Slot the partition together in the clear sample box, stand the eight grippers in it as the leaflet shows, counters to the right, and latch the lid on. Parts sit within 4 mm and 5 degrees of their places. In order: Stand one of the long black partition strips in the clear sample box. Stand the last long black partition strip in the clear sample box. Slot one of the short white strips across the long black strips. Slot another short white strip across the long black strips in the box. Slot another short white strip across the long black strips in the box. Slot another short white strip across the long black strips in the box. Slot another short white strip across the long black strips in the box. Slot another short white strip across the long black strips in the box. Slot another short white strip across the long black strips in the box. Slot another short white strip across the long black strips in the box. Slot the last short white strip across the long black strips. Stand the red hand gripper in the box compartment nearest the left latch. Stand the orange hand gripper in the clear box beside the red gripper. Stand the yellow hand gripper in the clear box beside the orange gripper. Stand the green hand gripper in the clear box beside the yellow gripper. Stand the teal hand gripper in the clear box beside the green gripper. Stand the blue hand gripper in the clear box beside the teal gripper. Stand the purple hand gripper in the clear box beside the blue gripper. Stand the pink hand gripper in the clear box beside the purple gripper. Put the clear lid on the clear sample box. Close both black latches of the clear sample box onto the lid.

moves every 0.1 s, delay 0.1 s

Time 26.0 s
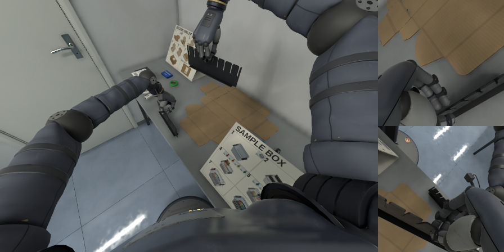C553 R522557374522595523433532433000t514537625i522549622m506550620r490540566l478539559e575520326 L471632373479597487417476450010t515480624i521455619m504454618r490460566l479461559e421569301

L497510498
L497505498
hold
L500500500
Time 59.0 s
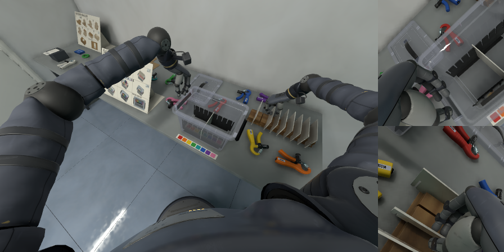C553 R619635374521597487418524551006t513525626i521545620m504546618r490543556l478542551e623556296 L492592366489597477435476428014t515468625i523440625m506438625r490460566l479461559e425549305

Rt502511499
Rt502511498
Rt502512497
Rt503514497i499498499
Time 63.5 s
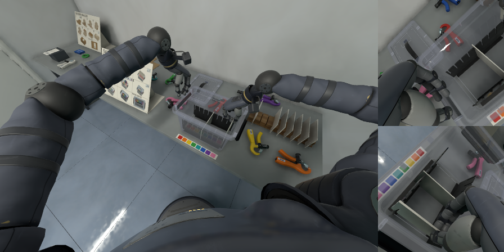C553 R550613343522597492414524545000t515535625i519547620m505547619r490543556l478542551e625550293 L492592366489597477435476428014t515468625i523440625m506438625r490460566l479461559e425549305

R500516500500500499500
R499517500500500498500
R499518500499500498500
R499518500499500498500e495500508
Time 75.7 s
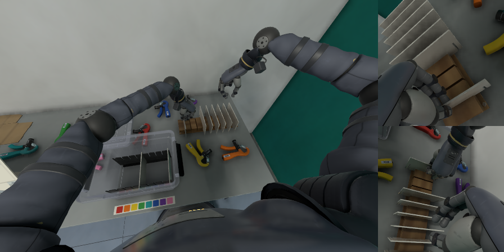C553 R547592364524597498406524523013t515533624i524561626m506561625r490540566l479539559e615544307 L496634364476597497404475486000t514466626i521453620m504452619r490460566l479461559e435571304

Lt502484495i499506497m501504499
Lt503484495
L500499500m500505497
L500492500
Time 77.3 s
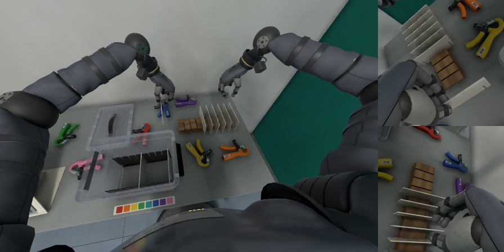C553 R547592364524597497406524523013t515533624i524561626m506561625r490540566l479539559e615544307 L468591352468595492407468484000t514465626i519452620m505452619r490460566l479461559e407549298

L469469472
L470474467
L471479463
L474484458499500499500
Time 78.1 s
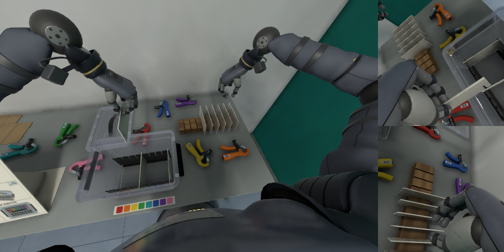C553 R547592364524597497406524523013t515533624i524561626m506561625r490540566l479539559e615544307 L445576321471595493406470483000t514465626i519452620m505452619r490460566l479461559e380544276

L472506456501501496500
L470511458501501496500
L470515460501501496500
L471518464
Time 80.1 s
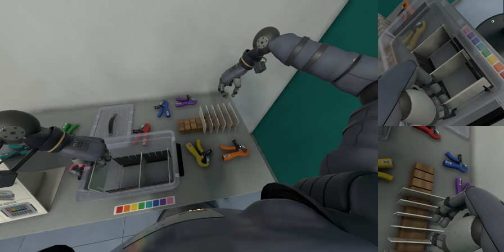C553 R547592364524597498406524523013t515533624i524561626m506561625r490540566l479539559e615544307 L422607289477597497404477487000t514465626i519452620m505452619r490460566l479461559e362555228

hold
hold
hold
L500504501500501500500
L501508501
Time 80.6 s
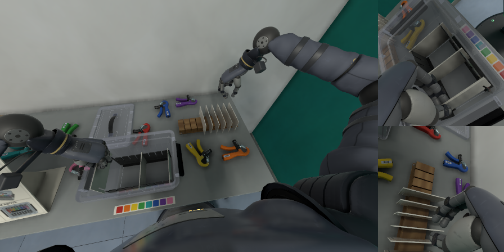C553 R547592364524597498406524523013t515533624i524561626m506561625r490540566l479539559e615544307 L422609289477597498404477487000t514465626i519452620m505452619r490460566l479461559e362555228

L501511500
L500513500
L500515500
L500515500e500499502
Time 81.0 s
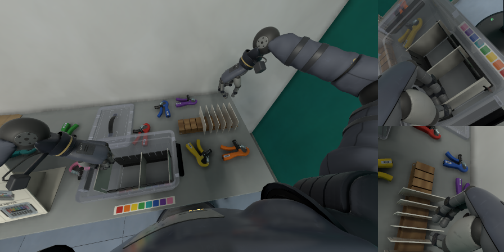C553 R547592364524597497406524523013t515533624i524561626m506561625r490540566l479539559e615544307 L422613289477597498403477487000t514465626i519452620m505452619r490460566l479461559e362556228

L500516500500500501500e500499503
L501516500500500502500e501504505
L501517500500500502500
L501517500500500502500
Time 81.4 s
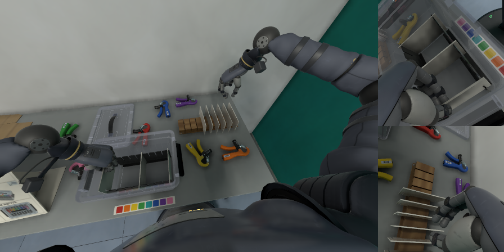C553 R547592364524597498406524523013t515533624i524561626m506561625r490540566l479539559e615544307 L422621289476597497404475488000t514465626i519452620m505452619r490460566l479461559e363558230

L501517500500500503500
L501516500500500503500
L502516500499500502500
L502515500499500502500
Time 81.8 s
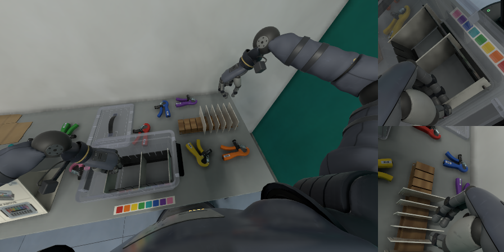C553 R547592364524597498406524523013t515533624i524561626m506561625r490540566l479539559e615544307 L423628289472596497405472488000t514465626i519452620m505452619r490460566l479461559e363560232

L501514500
L501511500
L501506500
L500502499
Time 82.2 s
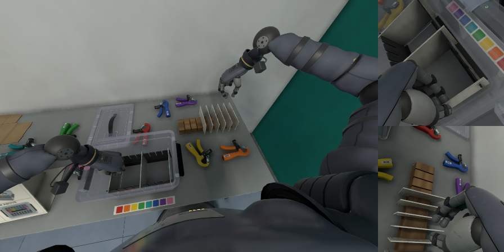C553 R547592364524597498406524523013t515533624i524561626m506561625r490540566l479539559e615544307 L423634290471595496405470488000t515465626i519453620m505452619r490460566l479461559e364562234

hold
hold
Lt500505500i500495503m500494504
Lt501504500i499493503
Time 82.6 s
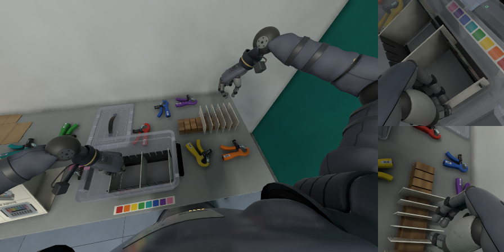C553 R547592364524597498406524523013t515533624i524561626m506561625r490540566l479539559e615544307 L423634289471595496405470488000t515465626i519453620m505452619r490460566l479461559e364562234

Lt501503499
Lt501504499i499494502m500495503
L500500500t501505499i500498501
Lt500509501m500499502
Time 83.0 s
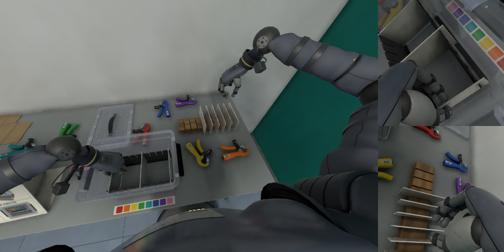C553 R547592364524597497406524523013t515533624i524561626m506561625r490540566l479539559e614544307 L423634289470595496405470488008t515468624i519445624m505445624r490460566l479461559e364562234

Lm501500500
Lt499501501i500500501
Lt499496501
Lt498495500
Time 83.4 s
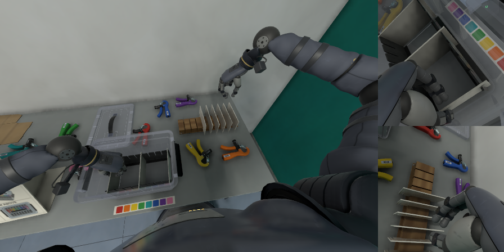C553 R547592364524597498406524523013t515533624i524561626m506561625r490540566l479539559e615544307 L423634289470595496405470488013t515473625i519445625m506444624r490460566l479461559e364563234

Lt499495500i501500500m499500500
Lt500495499
L500499500t501495499
R503501504501499500500 L501492500t501495498
R505503507502499500500 L501484500t502495498
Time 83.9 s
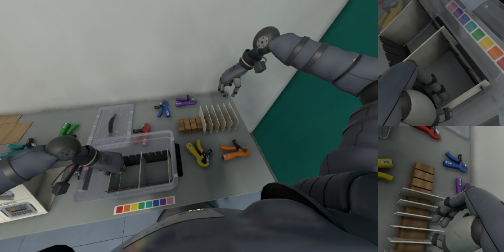C553 R547592364524597498406524523013t515533624i524561626m506561625r490540566l479539559e615544307 L423634289470595496405470488009t514469625i520445625m505444624r490460566l479461559e364562234

R504502505 L504474501t501497498
L507466502t501499499
L509460504499498499500t500502500
R500500500 L509457507499494498500t499502501
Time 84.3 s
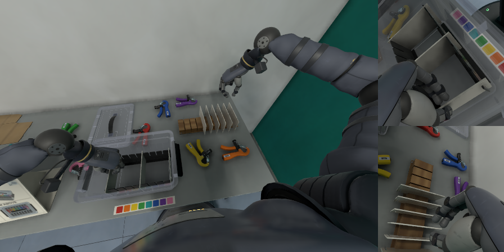C553 R548593366524597499405523523013t515533624i524561626m506561625r490540566l479539559e615544307 L425622290471596496405471487007t515467624i520445625m505444624r490460566l479461559e363559234

L508456513498490497500t499502501
L506457517498486496500t500499501i501499501m499500501e501488513
L505460519499484496500t500497500
L504465518501485497500
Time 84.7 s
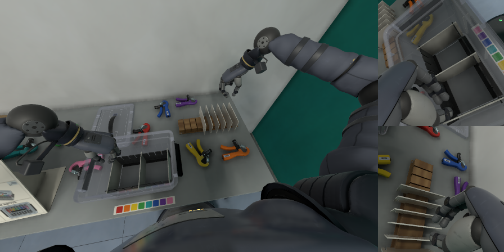C553 R548593366524597499405523523013t515533624i524561626m506561625r490540566l479539559e615544307 L428605295476597491407474475009t515469625i520445625m505444625r490460566l479461559e363555238

L503474514502490499500
L501483509502494500500
L500492505
L500497502
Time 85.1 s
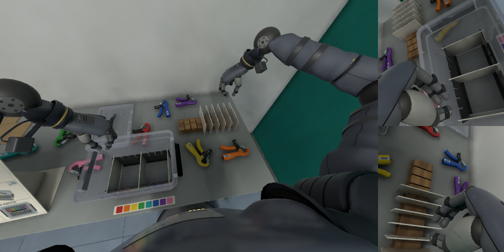C553 R548593366524597499405523523013t515533624i524561626m506561625r490540566l479539559e614544307 L429592301480597489412477459007t515467625i521444626m504444625r490460566l479461559e364552242

L500500500500500500500
hold
hold
hold
B498500505
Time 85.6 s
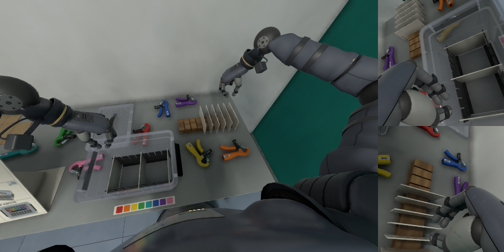C553 R548593366524597499405523523013t515533624i524561626m506561625r490540566l479539559e615544307 L429592301480597489412477459007t515466625i521444626m504444625r490460566l479461559e364552242

B491500518
B483499537
R498498497 L499499496 B476499552
B473499558
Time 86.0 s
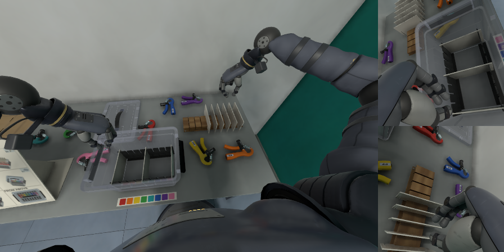C553 R548593366523597499405523523013t515533624i524561626m506561625r490540566l479539559e616544305 L429592301480597488412477459007t515466625i521444626m504444625r490460566l479461559e364552245

L499499498 B473499555
B478499547
B486500530
B494500511
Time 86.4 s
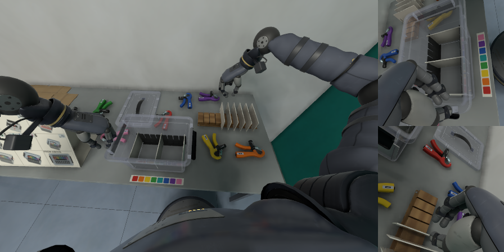C553 R548592367524597500405523523013t515533624i524561626m506561625r490540566l479539559e614544308 L429592301480597489412477459007t515466625i521444626m504444625r490460566l479461559e364552242

R502502503 L501501503
R502501502500500500500
hold
L500499499
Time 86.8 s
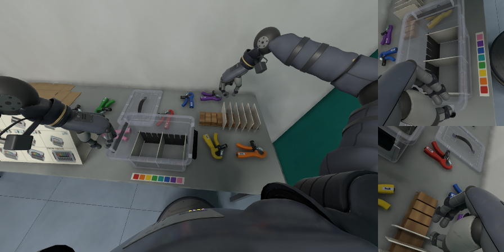C553 R548593366524597499405523523013t515533624i524561626m506561625r490540566l479539559e614544307 L429592301480597489412477459007t515466625i521444626m504444625r490460566l479461559e364552241

hold
hold
hold
R501509503500499500500 L497500508500497500500t500502500i503494500m502494500
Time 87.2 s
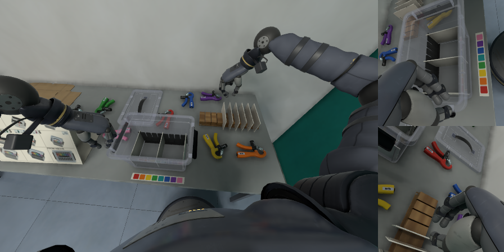C553 R548593366524597500405523523013t515533624i524561626m506561625r490540566l479539559e615544307 L430592301480597489412477459007t515466625i521444626m504444625r490460566l479461559e364552242

R501520506499498500500 L493500517501494500500t500510500i503486500m502485500
R502534510498496500500 L487500529501490500500t500519500i502478500m502478500
R502544514498494500500 L483500539501486499500t500525500i501474500m501475500
R502548516497493500500 L480500544501484499500t500523500i500477500m500477500
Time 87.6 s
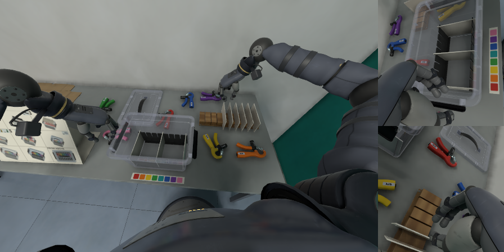C553 R549603370524597499405524518013t515533624i524561626m506561625r490540566l479539559e613547309 L426592311482598487417478449036t515479625i523427626m506427625r490460566l479461559e365553245

R502545515497493500500e485515513 L479500544502483500500t500515499
R502534510e489511509 L479500541502483500500i500493499
R501522506500498500500e494507504 L480500537502485500500
R501510502 L485500528502489500500
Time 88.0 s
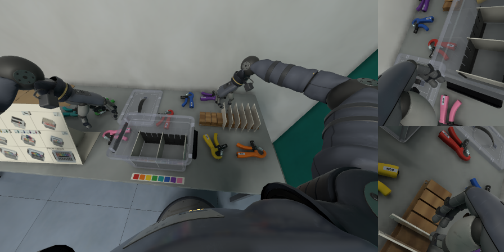C553 R550622375524597497403524509013t515533624i524561626m506561625r490540566l479539559e607554314 L416592331487598485434480428074t515497624i524409625m506408625r490460566l479461559e367554254

L490500518502493500500t500501500
L495500508
R500499500 L499500502501499500500
hold
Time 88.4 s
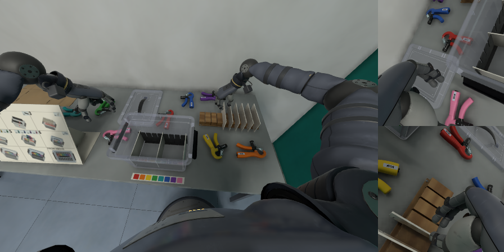C553 R550623375524597498403524509013t515533624i524561626m506561625r490540566l479539559e607555315 L413593336488598486439481423075t515498624i524408625m506408625r490460566l479461559e368554256

hold
Rt500492500i498497500m499497500
Ri498493498m499493497
Rt500492500
Rt500493500i499493498m499493497
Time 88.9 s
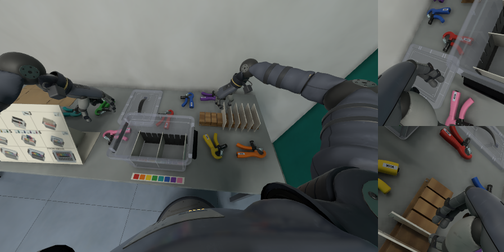C553 R550623375524597498403524509016t515528624i522559626m505558625r490540566l479539559e606555315 L413593336488598486439481423075t515498624i524408625m506408625r490460566l479461559e368554256

Ri499493498m499494497
Ri499493497m500494496
Rm500494497
Ri500497498m500496498
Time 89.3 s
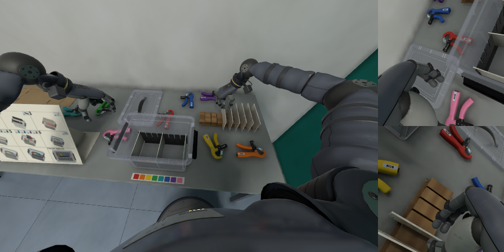C553 R550623375524597498403524509013t515521624i521548622m505549619r490540566l479539559e606555315 L413593336488598486439481423075t515498624i524408625m506408625r490460566l479461559e368554256

Ri500497498m500498499
hold
hold
R499508500500499500500
R499516501500498500500
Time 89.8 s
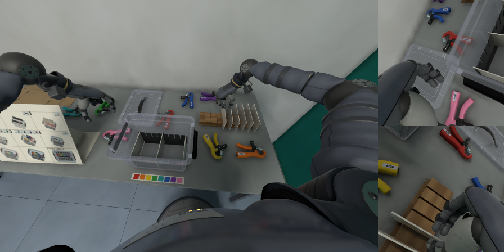C553 R550623376524597498403524509010t515521624i521545619m505546618r490540566l479539559e606555315 L413593336488598486439481423075t515498624i524408625m506408625r490460566l479461559e368554256

R500521501
R500521500
R502518500
R503513500
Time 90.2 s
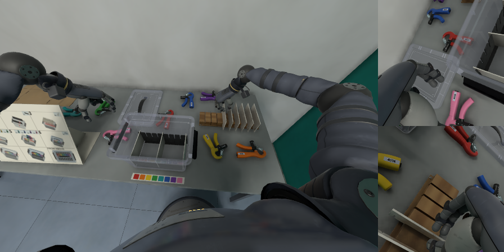C553 R550631376524597498403524508010t515521624i521545619m505546618r490540566l479539559e605558315 L413593336488598486439481423075t515498624i524408625m506408625r490460566l479461559e368554255

R502507499
hold
hold
Rt499508500
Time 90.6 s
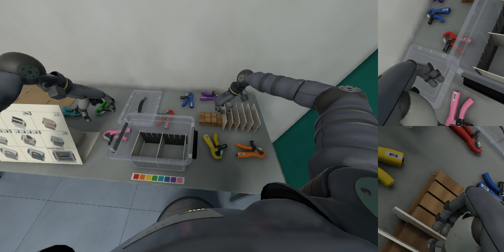C553 R551634376524597498403524507010t515521624i521545619m505546618r490540566l479539559e605560315 L413593336488598486439481423075t515498624i524408625m506408625r490460566l479461559e368554256

Rt497503501
Rt497503501
Rt499504501
Rt500506500
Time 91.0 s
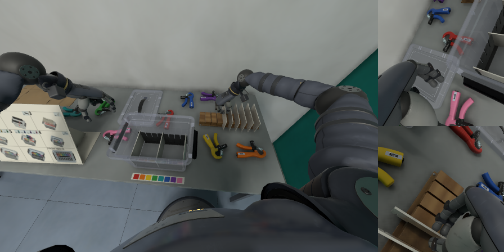C553 R551634376524597498403524508006t513525625i521545619m505546618r490540566l479539559e605560315 L413593336488598486439481423075t515498624i524408625m506408625r490460566l479461559e368554256

Rt501508500
Rt501509499
Rt502509499
Rt502510498
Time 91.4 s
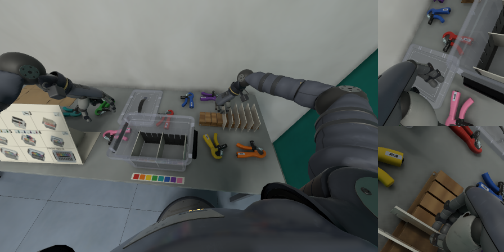C553 R551634376524597498403524508000t514532626i521546620m505546618r490540566l479539559e605560315 L413593336488598486439481423075t515498624i524408625m506408625r490460566l479461559e368554256

Rt502511498
Rt502513497i499497499
Rt503514496i499496498m500498499
R500499500t503515495m500497498
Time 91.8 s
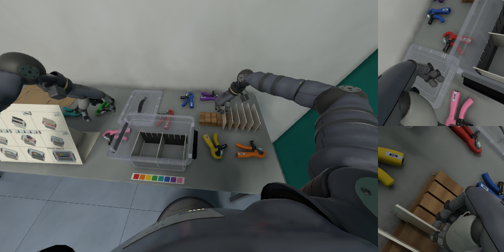C553 R551634376524597498403524508000t514534626i520547621m505548619r490540566l479539559e605560315 L413593336488598486439481423075t515498624i524408625m506408625r490460566l479461559e368554256

R500492500
R500483500
R497477497
R492474492e504487499
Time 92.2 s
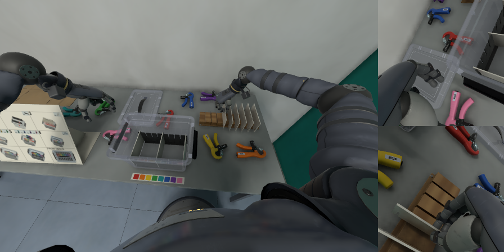C553 R550628375524597498403524508000t514535625i520547621m504548618r490540566l479539559e606558315 L413593336488598486439481423075t515498624i524408625m506408625r490460566l479461559e368554256

R483469484499500500500e504484499 Le500496500
R476466477
R473465474499499500500
R472465473
